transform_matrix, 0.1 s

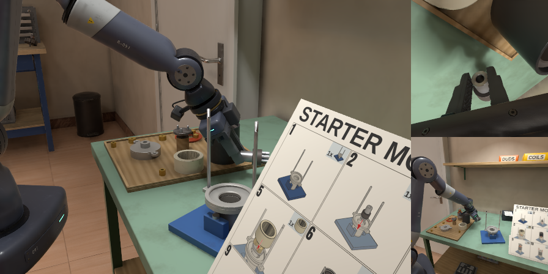R 577 135 59, 48 17 -86, 6 97 23, 24. Camera 577 -656 394, -9 93 -35, 100 9 -1
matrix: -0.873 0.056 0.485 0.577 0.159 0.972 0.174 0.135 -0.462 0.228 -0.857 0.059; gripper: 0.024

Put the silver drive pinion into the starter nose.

matrix: -0.870 0.055 0.489 0.577 0.160 0.972 0.175 0.135 -0.466 0.230 -0.854 0.081; gripper: 0.000
